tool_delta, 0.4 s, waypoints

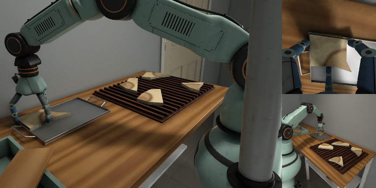R -384 333 632, -4 100 1, 87 3 50, 111, tips 0 -65 147, 55 31 147, -55 31 147. Base. Camera 1261, 0 38 93, 100 1 0

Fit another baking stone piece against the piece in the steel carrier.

R503508481500500499499t500502499i500501500m501500499 B500500500
